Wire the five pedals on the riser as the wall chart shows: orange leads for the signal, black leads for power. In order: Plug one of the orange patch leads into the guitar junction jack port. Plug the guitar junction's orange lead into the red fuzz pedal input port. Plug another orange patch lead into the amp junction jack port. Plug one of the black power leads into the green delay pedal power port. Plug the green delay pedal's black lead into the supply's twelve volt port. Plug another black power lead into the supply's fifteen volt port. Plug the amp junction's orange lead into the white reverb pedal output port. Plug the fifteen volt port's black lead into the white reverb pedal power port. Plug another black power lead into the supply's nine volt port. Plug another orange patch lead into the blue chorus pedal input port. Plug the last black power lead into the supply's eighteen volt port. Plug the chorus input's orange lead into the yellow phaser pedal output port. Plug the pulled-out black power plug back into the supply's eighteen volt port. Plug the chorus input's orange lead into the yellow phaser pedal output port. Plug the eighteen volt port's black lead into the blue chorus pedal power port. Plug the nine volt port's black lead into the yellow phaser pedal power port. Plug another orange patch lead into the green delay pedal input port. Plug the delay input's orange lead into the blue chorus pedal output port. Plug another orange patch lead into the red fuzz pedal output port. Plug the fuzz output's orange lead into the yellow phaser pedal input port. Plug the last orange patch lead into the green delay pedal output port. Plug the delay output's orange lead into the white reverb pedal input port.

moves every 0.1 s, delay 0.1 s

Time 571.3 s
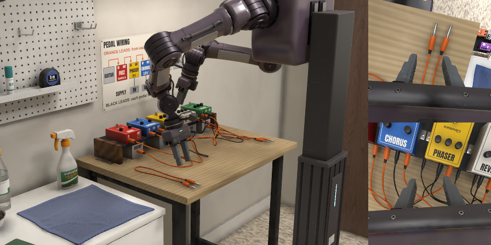C516 R496633784467594506520500598060e592586791 L500666687525595481440500420030e483556641

R553492534501467503540e556480552 L509504493501508501500
R555494533500466503536e559467553
R555497532498466503500e557459546
R555501532498466503500e552463532
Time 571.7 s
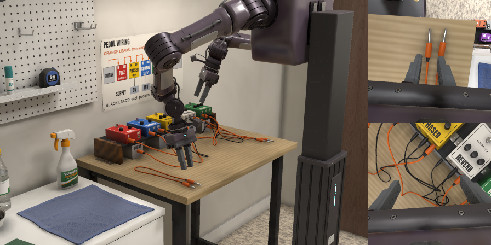C516 R519631798464592489469500595110e618574812 L502667686523595480434500425025e484556641

R554505532498465504500e544472517
R553508531497465504500e533477510
R552511529497467503500e520475511
R548512525497470502500e509473512
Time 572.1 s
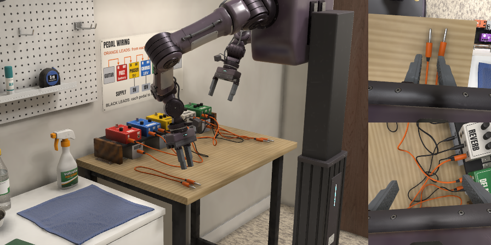C516 R543635812471590467426500567110e634562818 L502667686523595480434500425025e484556641

R536509519498477502500e500479510
R523506512498485501500e496487506
R512502505499493500500
hold
